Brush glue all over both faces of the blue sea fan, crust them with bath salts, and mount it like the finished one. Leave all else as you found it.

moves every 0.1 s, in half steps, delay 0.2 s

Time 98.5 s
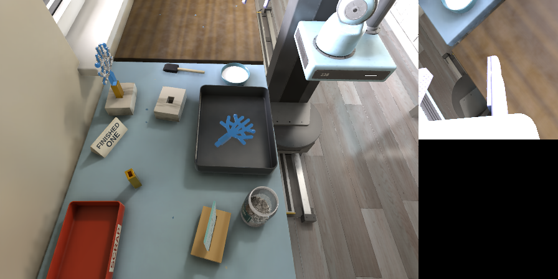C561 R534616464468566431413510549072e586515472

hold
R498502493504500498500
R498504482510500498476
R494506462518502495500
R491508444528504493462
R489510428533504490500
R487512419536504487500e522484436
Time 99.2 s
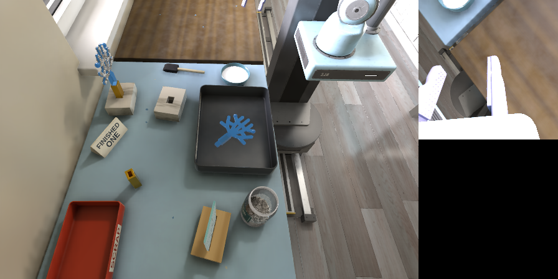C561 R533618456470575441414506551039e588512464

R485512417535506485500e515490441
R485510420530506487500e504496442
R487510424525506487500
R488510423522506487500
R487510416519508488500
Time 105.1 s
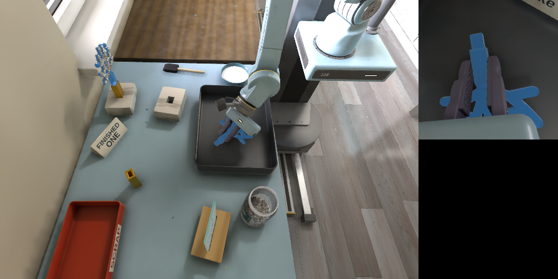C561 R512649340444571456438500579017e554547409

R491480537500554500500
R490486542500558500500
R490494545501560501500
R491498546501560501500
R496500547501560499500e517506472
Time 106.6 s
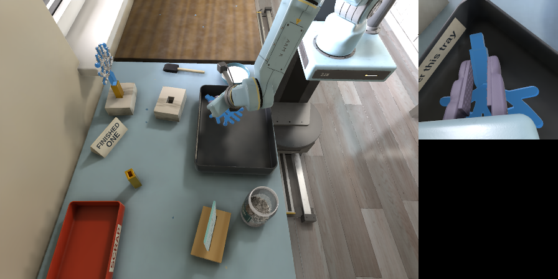C561 R507649376451571551572500569017e564551390

R492508512500502500500
R495504506
R497502503
hold
R500500500
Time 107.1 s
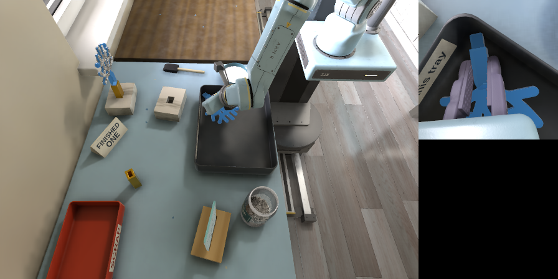C561 R505651378452571552574500568017e563552391

hold
R500500500500500500510
R500500500500500500504
hold
hold
R500500500500500500505
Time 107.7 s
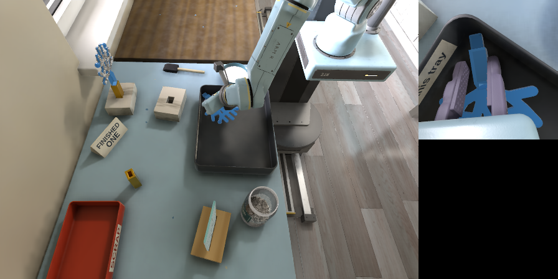C561 R505651378452571552574500568021e562552391

R501500501
R503500503
R503500503
R503498503
R503492500
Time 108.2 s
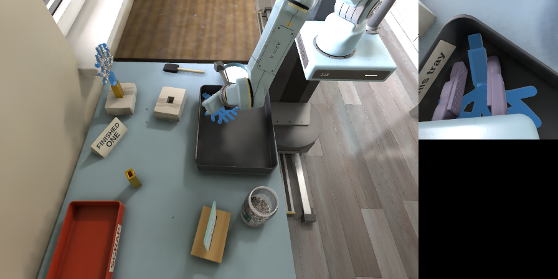C561 R505651379452571552574500568026e563552391

R503484500
R503470497
R504454496
R503442500500498500500e516462525
R496438507500492500500e513458533
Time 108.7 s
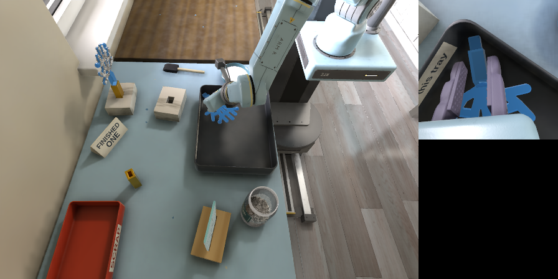C561 R506647379452571552574500568026e564549392

R486440525500486500500e511452545
R477448541499478499500
R463460563497468497500
R452472581497460497500
R447488589500454497500
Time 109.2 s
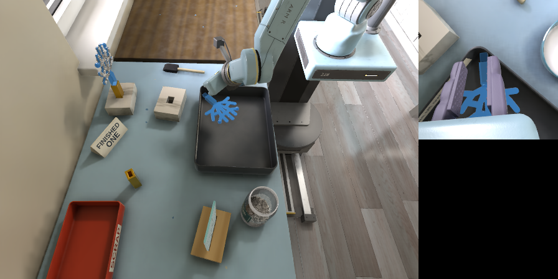C561 R502630385446571544563500577026e568534406

R446502591500454497500e484478587
R451518585497458497500e475492582
R459528573497462497500e472504571
R469532553500470497500
R478532540499478499500
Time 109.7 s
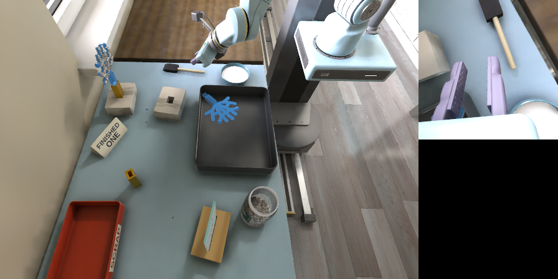C561 R490630406435573522532500595026e564529425

R487526521500488500500
R495516509
R499508499
hold
hold
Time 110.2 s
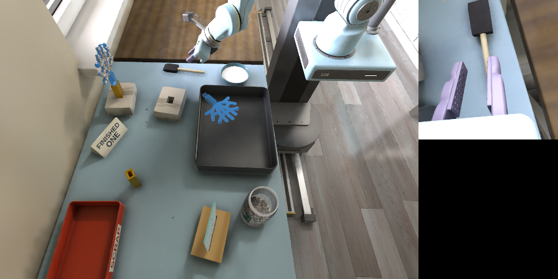C561 R484637415433574510515500599026e558533434

hold
R494506500500498500500
R489516503500496500500
R480530504500494500500
R473540506500494500500
R473542506500494500500
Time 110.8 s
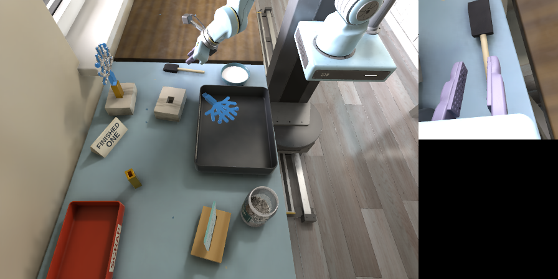C561 R483639416433574509513500599026e555536435

R479540505
R487534502499498501500
R491526498500498500492
R496518496500498500500
R498512496500500500491
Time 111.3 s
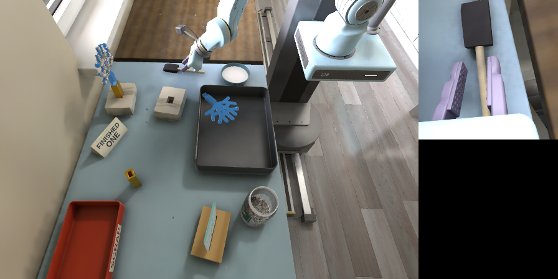C561 R477650417433574506509500600026e547544437

R498506496
R498502496500500500483
hold
hold
hold
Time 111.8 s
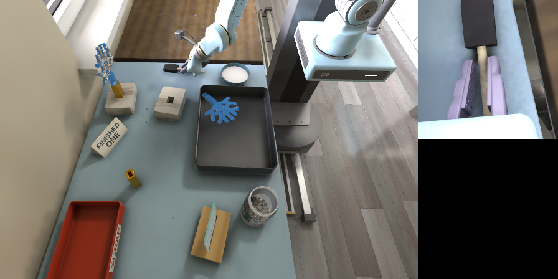C561 R476652416433574506509500600010e546546437

R500498500
R500494500
R501488499499500499500
R503478500500498497500
R508466500501494496500
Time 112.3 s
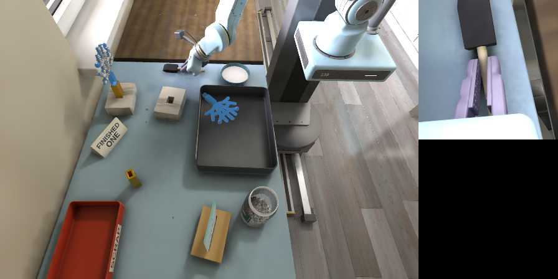C561 R476652416433574506509500600009e546545437

R524458500501482493500
R543452500499468489500
R565454502501452484500
R584458502504438480500
R598462504509430478500
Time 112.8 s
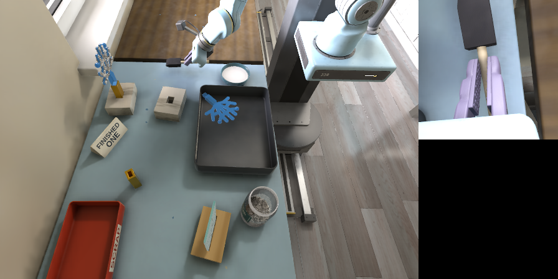C561 R482642415437577497495499600009e554536440

R608468505513424474500
R612482506518422471500
R611492508524422470500
R601500510525430474500
R586508512527440479500
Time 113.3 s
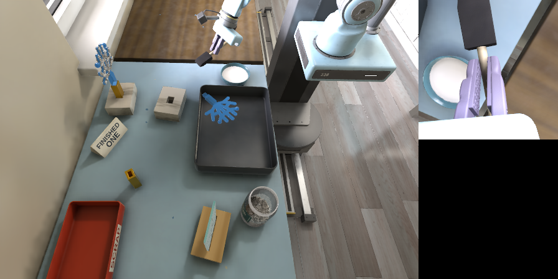C561 R511633417470591473429497571009e572520448

R561518509523454483500
R541524505516470488500
R520528502511486494500
R507528498505494497500
R501524499504498498500
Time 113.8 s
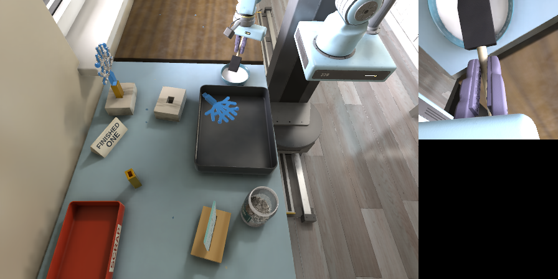C561 R529637420494599484406500534009e574519441

R500516500
R500510500
hold
R500502500
hold
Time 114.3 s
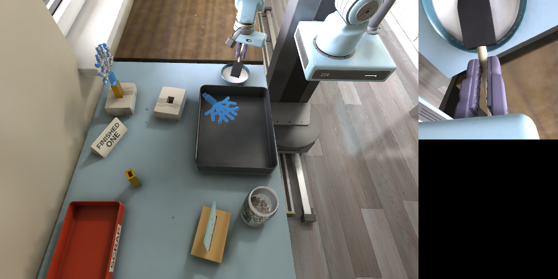C561 R529641419495599486406500533009e571521439

hold
hold
hold
hold
hold
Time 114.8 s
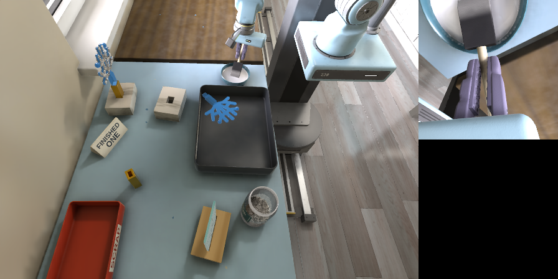C561 R529642419495599486406500533009e571521439

R500494500
R500486500e508494509
R499476499e513488512
R497468495497496500500e519486509
R492460482496486502500
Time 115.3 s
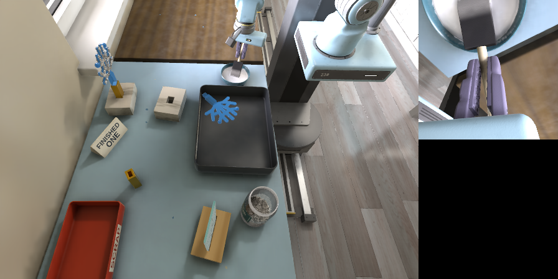C561 R529639419495599486406500533009e573520440

R484454467497476500500
R476456446499464499500
R469464430500454500500
R464478417499448501500
R461490409499444499500
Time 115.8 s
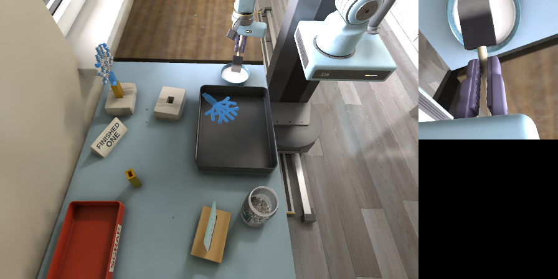C561 R525628410498599484401500511009e576518439

R459500402500442500500e449542470
R463508403499442501500e447546466
R467516404499444501500e447552458
R469522411500452500500
R474526424500460500500
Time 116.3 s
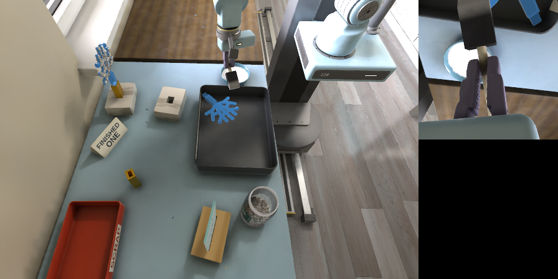C561 R516627387506599484407500463009e565526432

R482526442500468500500
R489524461499478501500
R493518478499488501500
R497508492500496500500
hold
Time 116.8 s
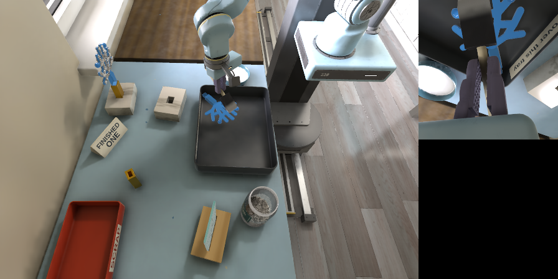C561 R510634368511599487426500433009e555540421

R500500500
hold
R499502504500498500500
R492506515500490500500
R487514526501484501500
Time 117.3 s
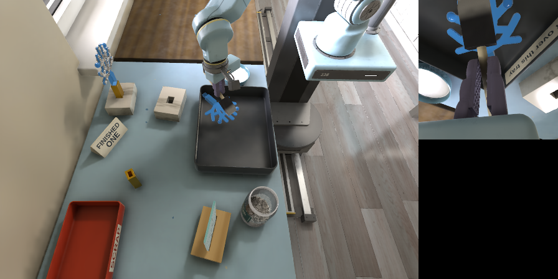C561 R510634367512599488426500432009e555540420

R484522534503480503500
R485526532504480504500
R490524520505486507500
R495516509
R495508503503500503500
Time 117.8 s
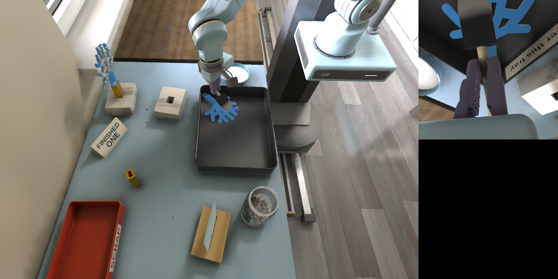C561 R506639375511599492438500422009e552543422

R492504506503500503500
R492502506
R491500508503500503500
R491500508
R491500508501500501500
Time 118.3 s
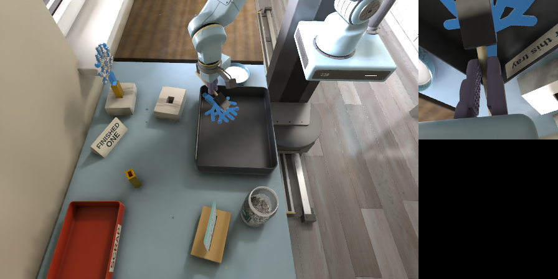C561 R505641376508599494439500421009e551543422

R489500509500500503500
R491500508502500504500
R492500506e498502506
R492500506503500503500
R489500509503500503500
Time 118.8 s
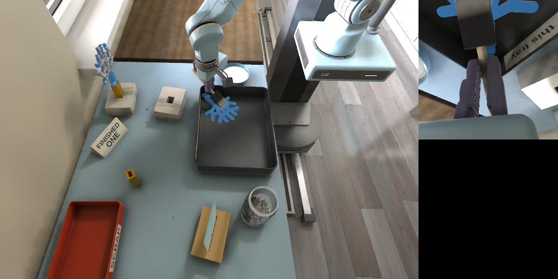C561 R502641378505600496439500421009e551544423

R492498506
R495500503501500501500
hold
R501494499500504500500
R502486494499508499500
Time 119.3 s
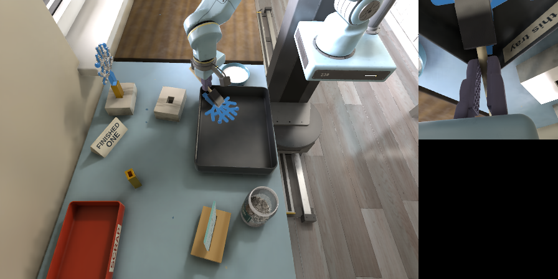C561 R500641380504600497439500421009e551544422

R507484483499522499500
R511490470500538500500
R514500467501540501500
R511510475503532503500
R506514487503518503500
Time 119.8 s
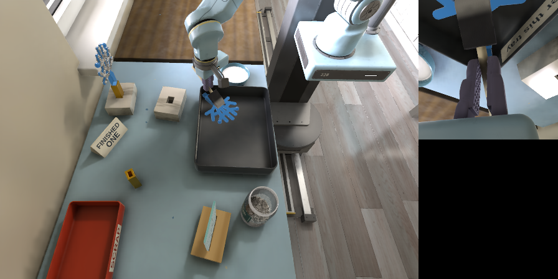C561 R502638375504600496424500435008e554542418

R501514496503506503500
R496508504
R495504509501500501500
R494502510503500503500
R494500510
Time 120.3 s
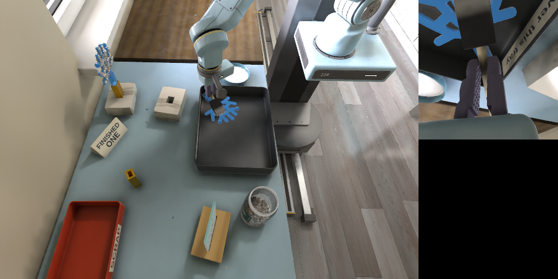C561 R503641373502600498417500444009e554543415

R494500510
R492500512501500501500
R494500510504500501500
R494498510504500501500
R494500510503500503500
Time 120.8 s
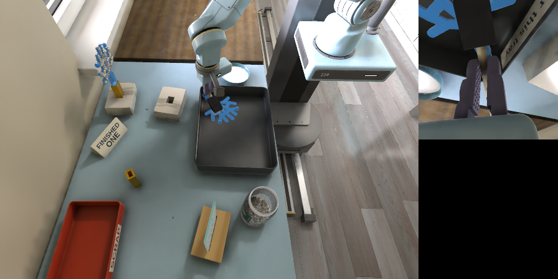C561 R501641376500600500417500444009e554543415

R494500510503500503500
R495498509503500503500
R493498507
R495500506501500501500
R497500503
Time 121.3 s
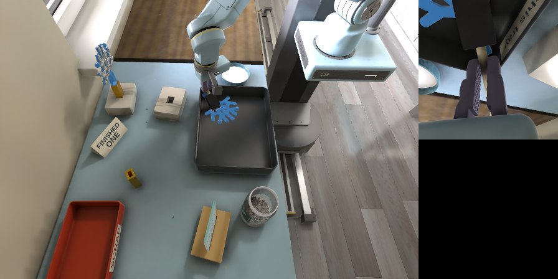C561 R499641379498600503417500444008e554543415

R502490504499500499500
R503478508e501488520
R508464518497498497500e509474529
R516454530e520462534
R529450552499494499500
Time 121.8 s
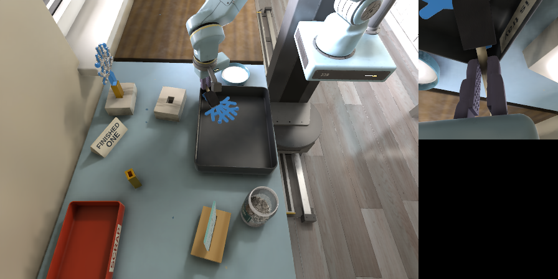C561 R499638380498600502417500444008e555541417

R538458571500492500500
R546476587501490501500
R551494593504488501500
R549514589504490501500
R544530577504492501500
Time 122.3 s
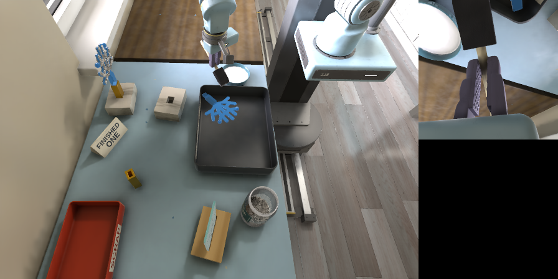C561 R507628396498600501421499439008e563528429

R532540555
R522544536501498501500
R511540518
R505534507
R500524503e485512502
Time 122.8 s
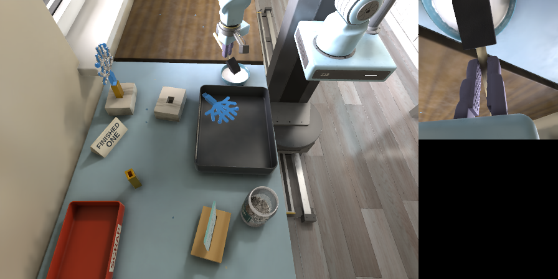C561 R517636414496600504425500434008e567524436

R501518501
R500510500
hold
R500502500
hold
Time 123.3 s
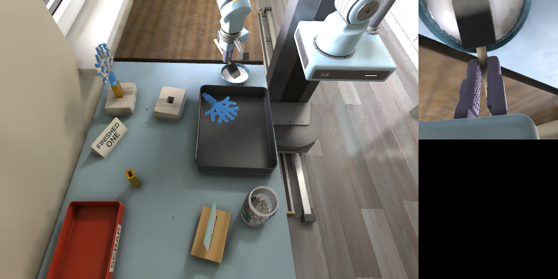C561 R517642415496600504425500434008e564527435

hold
hold
R500494500
R499488499
R499480499499500499500
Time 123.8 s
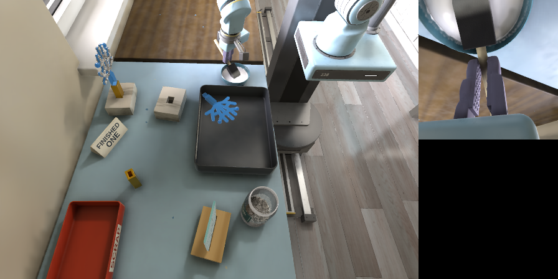C561 R517642415496600504425500434008e564527435

R498472496
R496462486497500497500
R494456471
R490456454499502499500
R488462436
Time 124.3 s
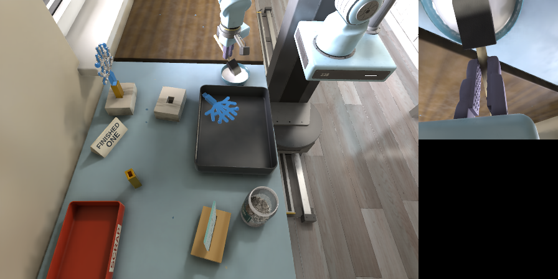C561 R517635413498600503425500434008e568524436

R487474419500504500500
R485484406e488518460
R483496402500504500500
R482506403
R486516404499502501500
